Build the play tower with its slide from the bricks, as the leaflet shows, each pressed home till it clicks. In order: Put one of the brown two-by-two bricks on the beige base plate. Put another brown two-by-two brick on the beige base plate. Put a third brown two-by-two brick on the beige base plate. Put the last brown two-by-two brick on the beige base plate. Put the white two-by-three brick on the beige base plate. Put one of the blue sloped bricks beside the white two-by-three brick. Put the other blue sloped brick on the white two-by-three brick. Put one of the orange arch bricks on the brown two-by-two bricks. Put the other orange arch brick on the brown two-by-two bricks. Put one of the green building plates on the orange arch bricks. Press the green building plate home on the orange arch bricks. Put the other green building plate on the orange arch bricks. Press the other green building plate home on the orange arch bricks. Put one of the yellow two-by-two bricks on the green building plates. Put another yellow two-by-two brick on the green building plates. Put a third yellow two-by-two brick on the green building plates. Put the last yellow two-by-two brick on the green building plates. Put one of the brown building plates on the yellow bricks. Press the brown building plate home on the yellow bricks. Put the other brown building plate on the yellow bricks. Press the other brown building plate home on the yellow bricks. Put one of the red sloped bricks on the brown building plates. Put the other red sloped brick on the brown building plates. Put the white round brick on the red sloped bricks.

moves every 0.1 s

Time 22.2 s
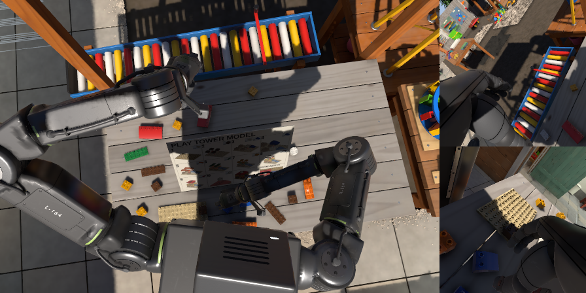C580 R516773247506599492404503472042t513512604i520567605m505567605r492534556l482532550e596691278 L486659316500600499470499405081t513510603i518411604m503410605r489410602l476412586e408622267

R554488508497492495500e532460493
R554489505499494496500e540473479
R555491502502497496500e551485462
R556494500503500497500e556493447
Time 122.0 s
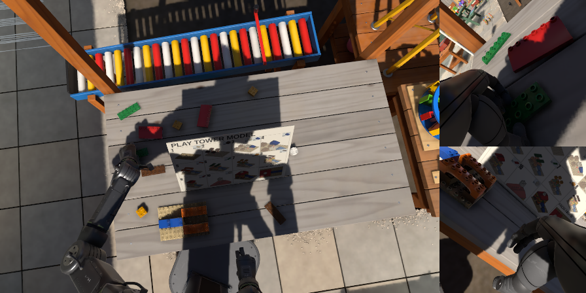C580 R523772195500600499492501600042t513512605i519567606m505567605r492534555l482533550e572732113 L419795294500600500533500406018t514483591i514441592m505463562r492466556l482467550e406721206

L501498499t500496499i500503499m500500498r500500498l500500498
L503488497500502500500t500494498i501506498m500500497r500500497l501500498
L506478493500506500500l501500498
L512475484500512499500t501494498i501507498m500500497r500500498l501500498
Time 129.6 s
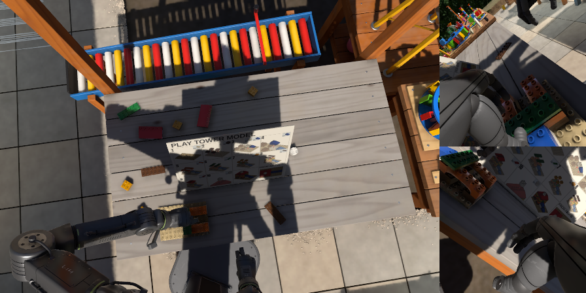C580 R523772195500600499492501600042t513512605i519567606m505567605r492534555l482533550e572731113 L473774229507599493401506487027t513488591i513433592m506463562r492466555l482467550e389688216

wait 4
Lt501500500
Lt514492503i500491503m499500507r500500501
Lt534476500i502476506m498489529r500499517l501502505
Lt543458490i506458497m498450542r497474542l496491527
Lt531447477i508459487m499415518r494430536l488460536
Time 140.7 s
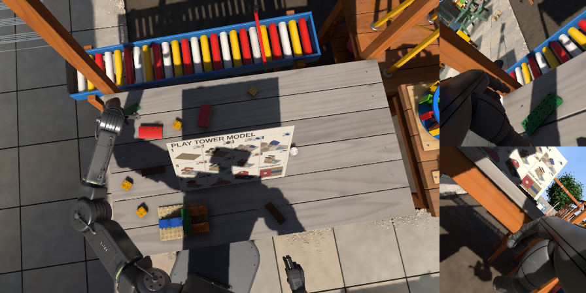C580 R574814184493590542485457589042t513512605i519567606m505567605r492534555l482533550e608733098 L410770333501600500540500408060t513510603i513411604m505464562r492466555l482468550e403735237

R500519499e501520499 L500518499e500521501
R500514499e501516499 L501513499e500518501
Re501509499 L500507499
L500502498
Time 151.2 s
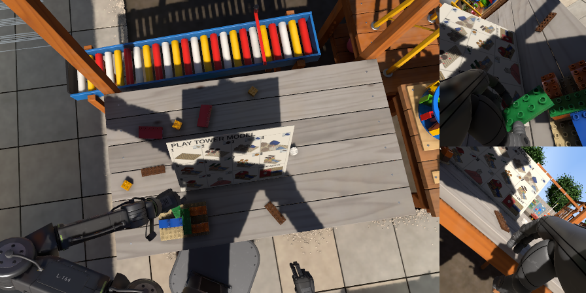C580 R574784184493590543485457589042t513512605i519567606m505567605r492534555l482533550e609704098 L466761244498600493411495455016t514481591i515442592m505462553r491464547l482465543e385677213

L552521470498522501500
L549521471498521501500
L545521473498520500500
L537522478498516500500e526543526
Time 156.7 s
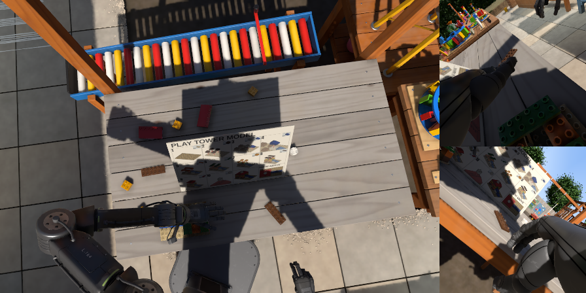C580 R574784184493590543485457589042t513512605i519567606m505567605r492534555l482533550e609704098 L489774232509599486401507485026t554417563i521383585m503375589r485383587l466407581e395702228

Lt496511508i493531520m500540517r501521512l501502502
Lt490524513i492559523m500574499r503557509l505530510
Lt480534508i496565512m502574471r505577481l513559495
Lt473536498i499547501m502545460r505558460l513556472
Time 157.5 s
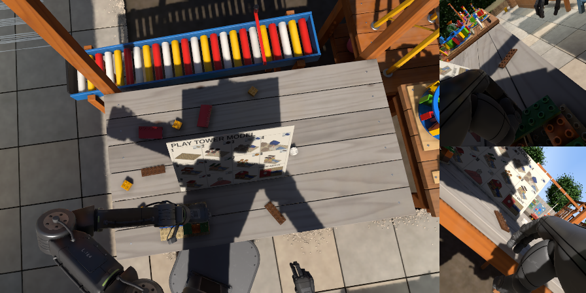C580 R574784184493590543485457589042t513512605i519567606m505567605r492534555l482533550e609704098 L489774232509599486401507485000t520461569i514458605m505463565r492467557l480467552e395702228

L499505499t499501499i500502499l501500498
L499511499t499501499r500500499
L499516499i500499500
L500518500t499500499
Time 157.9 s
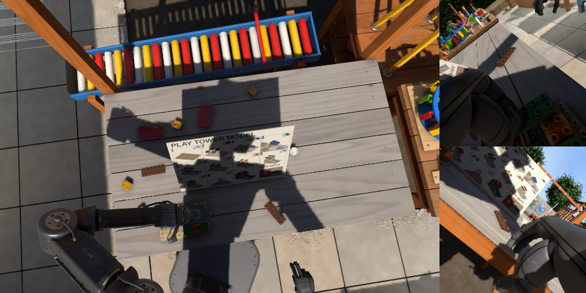C580 R574784184493590543485457589042t513512605i519567606m505567605r492534555l482533550e609704098 L489777232509599486401507485000t519463568i515461604m505463563r491466556l481467550e395704229

L500516500i500499501
L499515499i500498501
L498514499i500498501
Li499495502
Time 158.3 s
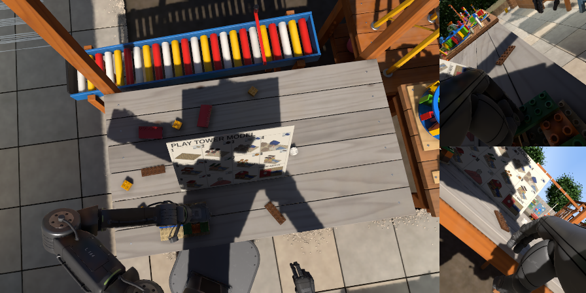C580 R574784184493590543485457589042t513512605i519567606m505567605r492534555l482533550e608704098 L490779232510599487401508485000t518463568i516465603m505463563r492466555l481467550e396705229

Li499492503
R499499501 Li498491503
hold
L496511499i498490503
L496504499i498490503
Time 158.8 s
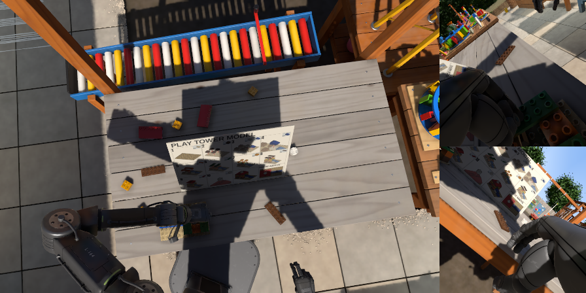C580 R574784184493590543485457589042t513512605i519567606m505567605r492534555l482533550e609704098 L489779232510599487401508485000t518464568i515464603m505463563r492466555l481467550e396705229

L497496499500500501500i498489503
L498492499i498489503
L500488500
L500479499i500499500
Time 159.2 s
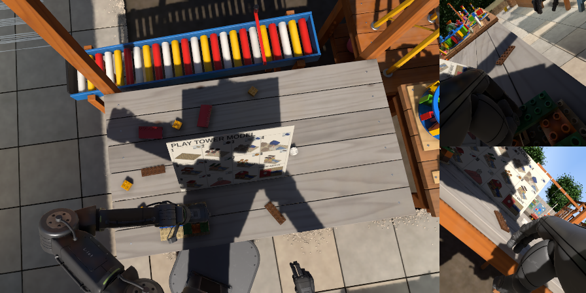C580 R574784184493590543485457589042t513512605i519567606m505567605r492534555l482533550e609704098 L489777232509599487401507485000t518463567i514457606m505463563r492466555l481467550e395704228

L500473499i500503499
L499478499
Li500499500
Li500499500
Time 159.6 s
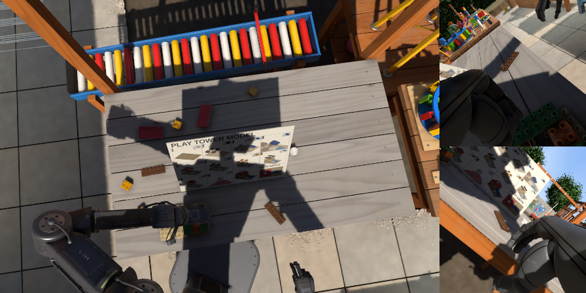C580 R574784184493590543485457589042t513512605i519567606m505567605r492534555l482533550e609704098 L489770232509599487401507485000t518463567i515461604m505463563r492466555l481467550e393700228

L500500500
hold
Li500499500
Lt500499506i499492502m500500503
Lt498506523i499479504m500496518
Lt496526536i501460503m499480535
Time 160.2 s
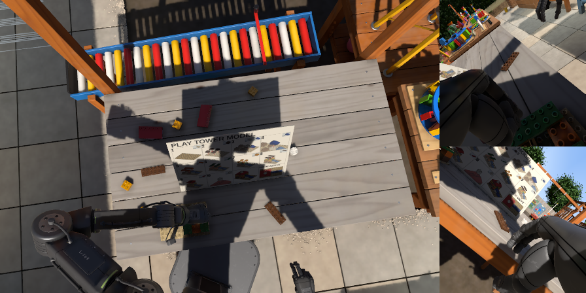C580 R574784184493590543485457589042t513512605i519567606m505567605r492534555l482533550e609704098 L489770232509599487401507485000t517463575i514456606m505464569r492466555l481467550e393700228

Lt495545529i504460500m499454537l501500500
Lt497537514i504468497m499456524
Lt499524501i504482496m502469506
Lt500510498i503490497m502485499
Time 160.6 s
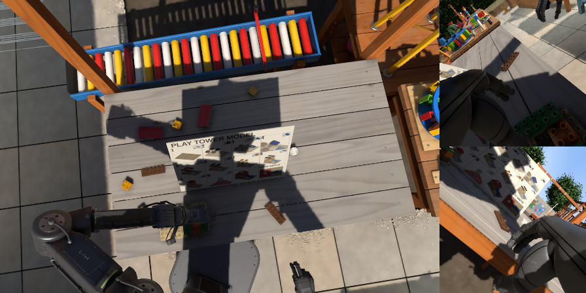C580 R574784184493590543485457589042t513512605i519567606m505567605r492534555l482533550e609704098 L489770232509599487401507485076t513506605i518416606m504418606r492466555l482467550e394700228

hold
Lm501496500
L498499501t500498501i500501500m500504500
L486497508t500492501i500507500m500511500
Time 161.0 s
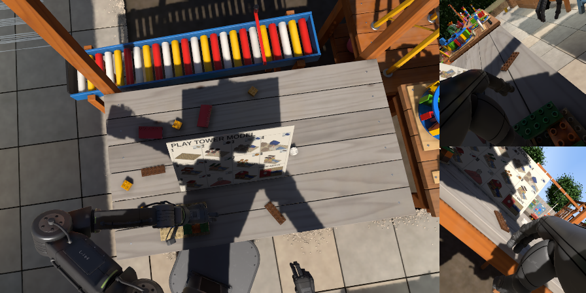C580 R574784184493590543485457589042t513512605i519567606m505567605r492534555l482533550e609704098 L488770232509599487401507485081t513510603i520415606m505411605r492466555l482467550e393700228

L472495515t500489501i500509500m500513500
L459493522t500489500i500507499m500513500
L453492526500499500500i500508499m500512500
L449491531500497501500t500496499i500510500m500505501
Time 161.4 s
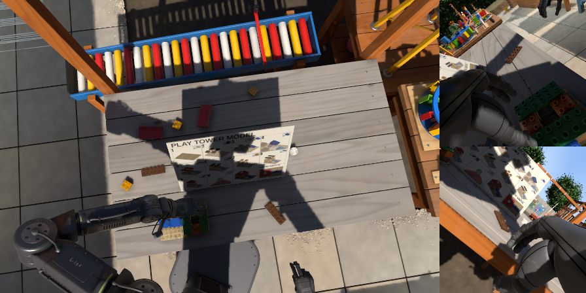C580 R574784184493590543485457589042t513512605i519567606m505567605r492534555l482533550e609704098 L476768238509599487401507485057t513497606i520426605m505428605r492466555l482467550e388689222

L447491534499495501500t500496499i500504500m500505500
L447490538498492501500t500492500i500504500m500503500
L448489540497489501500t500497500i500501500
L451490544495487501500t500501500i500502500
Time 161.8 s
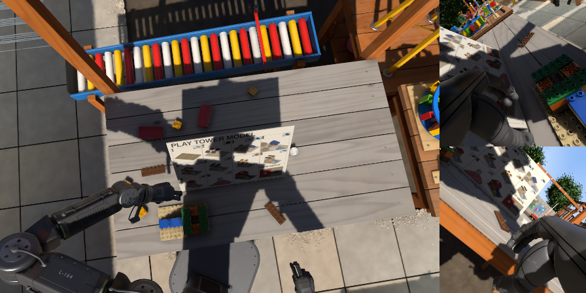C580 R574784184493590543485457589042t513512605i519567606m505567605r492534555l482533550e609704098 L457764251509599485403505476046t513491605i520432605m505433605r492466555l482467550e385680215

L456491547495484502500t500497500
L465496553495482502500i500502500m500502500
L475500559496480501500t500499500i500501500m500501500
L488506562497479501500t500500499
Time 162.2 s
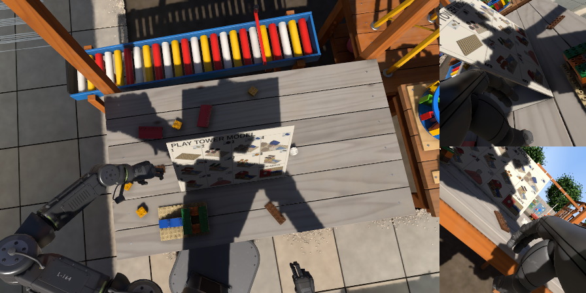C580 R574784184493590543485457589042t513512605i519567606m505567605r492534555l482533550e609704098 L443762270511598481410502456043t513489605i520434606m505434605r492466555l482467550e386681216

L499510564498479501500t500499500m500499500
L509514563499479501500t500498500
L516516563500480501500
L520517562501480501500e526530534
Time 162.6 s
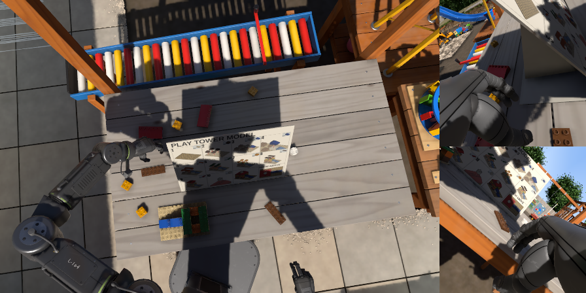C580 R574784184493590543485457589042t513512605i519567606m505567605r492534555l482533550e609704098 L444767293516597482424500435042t513488605i520434606m505433605r492466555l482467550e391692227

L522517560501480501500e530526535
L523516556502480500500e532521535
L524515550502480500500e532520530
L524515542502482500500e530516525
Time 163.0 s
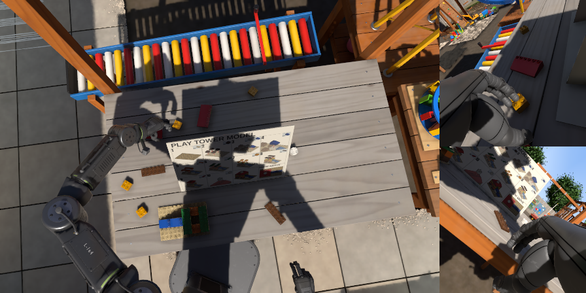C580 R574784184493590542485457589042t513512605i519567606m505567605r492534555l482533550e609704098 L451773313520597486442500419042t513488605i520434606m505433605r492466555l482467550e402700239

L524515534503484501500
L522516524502488502500
L519515517501492503500
L512510509
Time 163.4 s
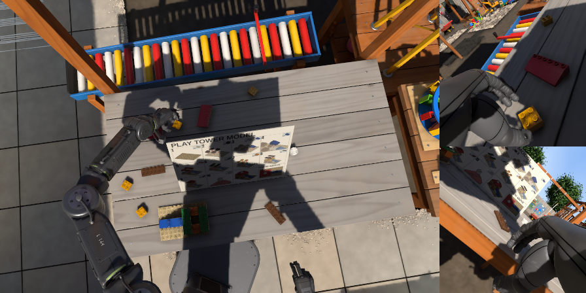C580 R574784184493590542485457589042t513512605i519567606m505567605r492534555l482533550e609704098 L458778324520598490455500410042t513488605i520434606m505433605r492466555l482467550e411705246

L506504504501498501500
hold
hold
hold
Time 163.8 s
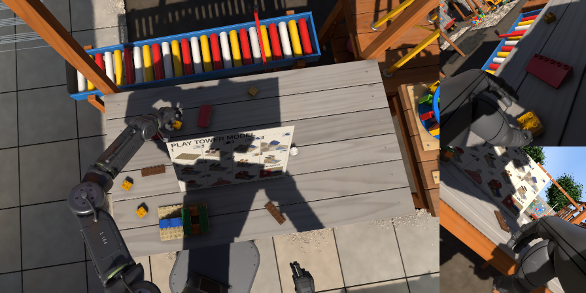C580 R574784184493590543485457589042t513512605i519567606m505567605r492534555l482533550e609704098 L460779325519598491457500410042t513488605i520434606m505433605r492466555l482467550e413705247

L501500499
hold
L501500498
hold
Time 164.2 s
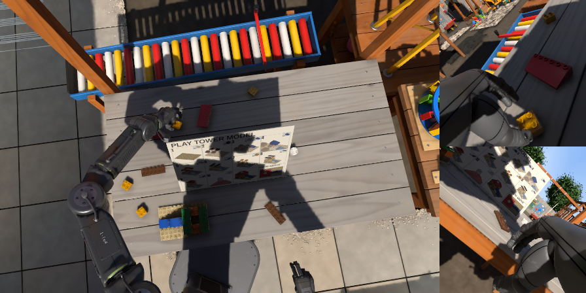C580 R574784184493590542485457589042t513512605i519567606m505567605r492534555l482533550e609704098 L460780325519598491457500410042t513488605i520434606m505433605r492466555l482467550e413705247

hold
hold
L501508499
L501516499
L501521499500500501500
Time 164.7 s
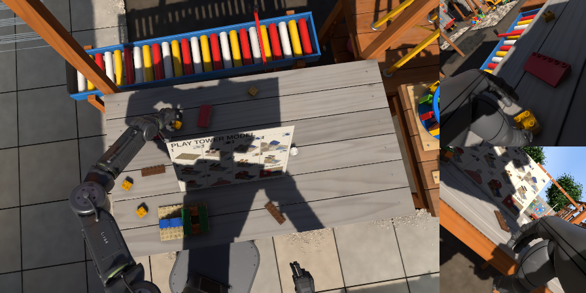C580 R574784184493590543485457589042t513512605i519567606m505567605r492534555l482533550e609704098 L460782325519598491457500410042t513488605i520434606m505433605r492466555l482467550e414707247

L500521500t500497500i500503500m500503500
L500516500t500495500i500505500m500505500
L499511499i500505500m500505500
L500505499t500495500i500506500m500505500
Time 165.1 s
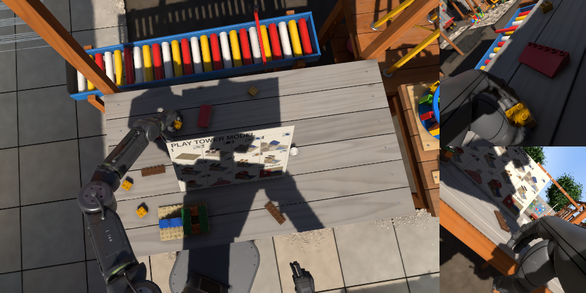C580 R574784184493590542485457589042t513512605i519567606m505567605r492534555l482533550e609704098 L460788325518598491457500410035t513485605i520437606m505437605r492466555l482467550e417711248

Lt500495500i500506500m500505500
Lt500495500i500506500m500505500
Lt500499500i500502500m500501500
Lt500492498i500504499m500503499r500500499l500500499
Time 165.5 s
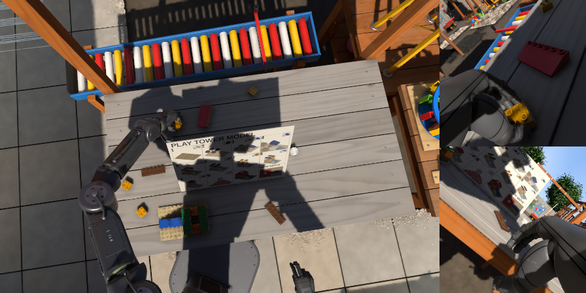C580 R574784184493590543485457589042t513512605i519567606m505567605r492534555l482533550e609704098 L460789325518598491457500410029t513483605i520442606m505441606r492466555l482467550e417711248

L499498498t501484496i499507498m500506498r500500497l500500498
L496490493500502500500t501480494i499509497m500508497l501500498
L492481487501505500500i499510497l501500498
L485475475501510500500t502481495i499511497m499510497r500500498l501499498
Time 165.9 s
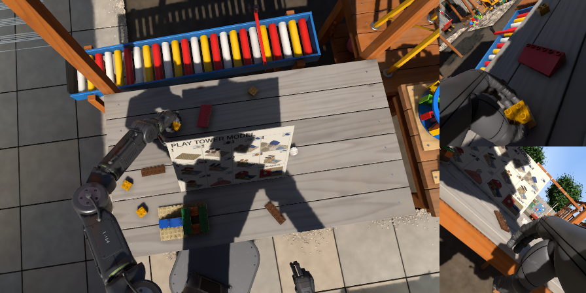C580 R574784184493590542485457589042t513512605i519567606m505567605r492534555l482533550e609704098 L459785322518598491454500411026t513481604i520442605m506441605r492466553l482467548e414709246

L478474463500514500500r500500498
L473475454499517500500r500500498l500500498
L471475449499518499500
L473475446499519499500m500509497r500500498l500500498
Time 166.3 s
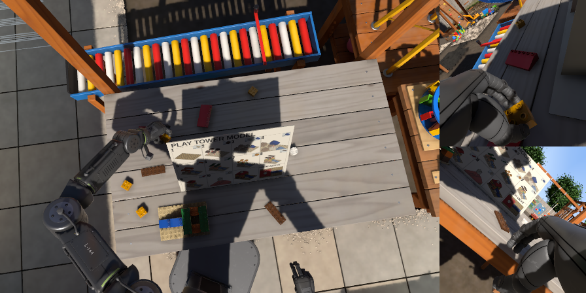C580 R574784184493590543485457589042t513512605i519567606m505567605r492534555l482533550e609704098 L449777306515598488437500422026t513481604i520442605m505442605r492466550l482467546e400702236

L477475443499519499500
L484475441500518499500
L492477439501516500500r500499498l500499499
L503480438501514500500
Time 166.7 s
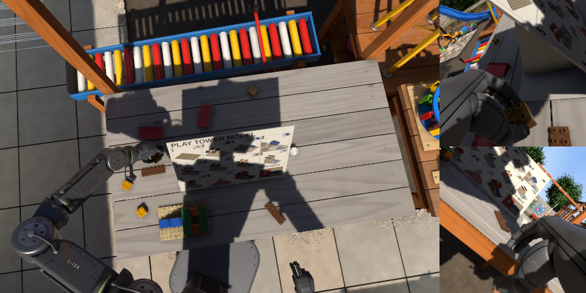C580 R574784184493590543485457589042t513512605i519567606m505567605r492534555l482533550e609704098 L444768285512598486423501437026t513481604i520442605m505442605r492466548l482466544e390690224

L513483438502513500500
L523487439502513499500
L531491442501514499500r500499499l500499499
L539496447500515499500
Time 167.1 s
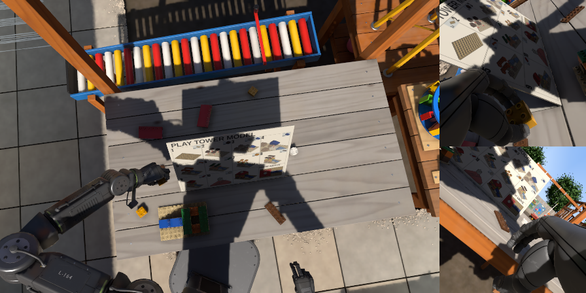C580 R574784184493590543485457589042t513512605i519567606m505567605r492534555l482533550e609704098 L452764265510599487413503450026t513481604i520442605m505442605r492465547l482465543e386680216

L545500452499517500500
L550505457498519500500
L552508462497520500500
L551510467496519500500
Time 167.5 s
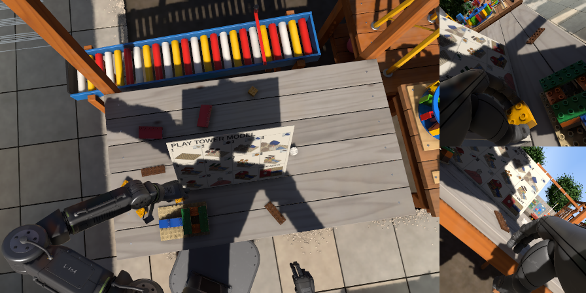C580 R574784184493590543485457589042t513512605i519567606m505567605r492534555l482533550e609704098 L470766250507598483404502471026t513481604i520442605m505442605r492465547l482465543e387686220

L548510470497516500500e518535527
L542511475498512500500e519533524
L535512479499509501500e518528521
L526514484
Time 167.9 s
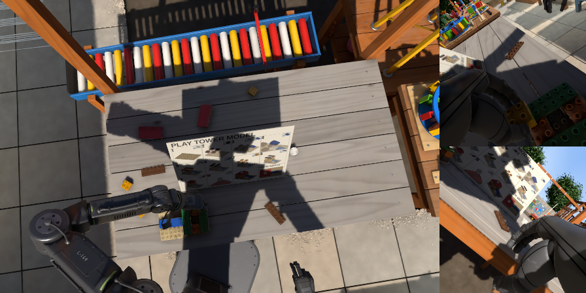C580 R574784184493590543485457589042t513512605i519567606m505567605r492534555l482533550e609704098 L484770241503598480401500486026t513481604i520442605m505442605r492465547l482465543e394698229

L518513489499502500500
L510509494
hold
L501501499
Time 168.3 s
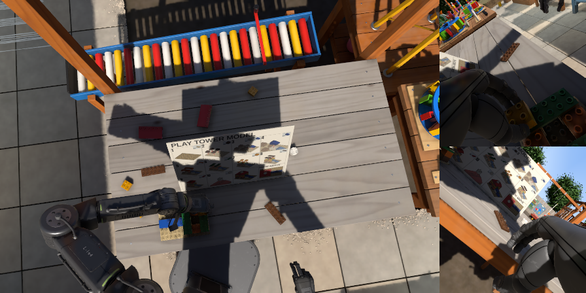C580 R574784184493590543485457589042t513512605i519567606m505567605r492534555l482533550e609704098 L488773239503598479401500487026t513481604i520442605m505442605r492465547l482465543e397703231

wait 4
L498499500
hold
hold
hold
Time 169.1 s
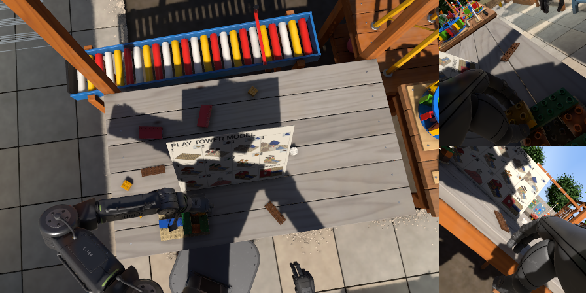C580 R574784184493590543485457589042t513512605i519567606m505567605r492534555l482533550e609704098 L488773239503598479401500486026t513481604i520442605m505442605r492465547l482465543e397703231

L501502500502499500500
L501503500503498500500
L501504500
L500504499
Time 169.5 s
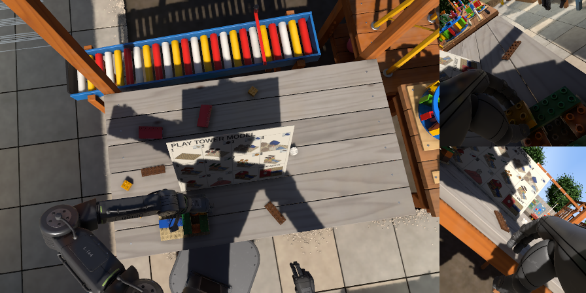C580 R574784184493590543485457589042t513512605i519567606m505567605r492534555l482533550e609704098 L488774239503598482401501485026t513481604i520442605m505442605r492465547l482465543e397703231

L500505499
L500505500
L500503500
hold
hold
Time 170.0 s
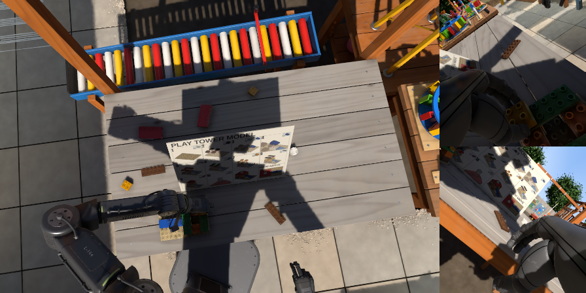C580 R574784184493590543485457589042t513512605i519567606m505567605r492534555l482533550e609704098 L488776239503598482401501485026t513481604i520442605m505442605r492465547l482465543e397704231

L500504500t504470489i498517495m499515494r499499501
L500506500501500500500t506457478i497524491m499521489
L499508500t506456477m499522489r500499500
L499509500t506456476i496524490
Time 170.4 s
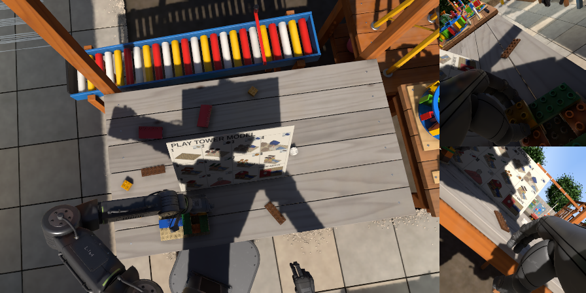C580 R574784184493590543485457589042t513512605i519567606m505567605r492534555l482533550e609704098 L488777240504598483401501485025t514481605i522443605m506443604r491464547l482465543e397704231

hold
Lt505456476
hold
hold
R508497510498501499500 L499503498
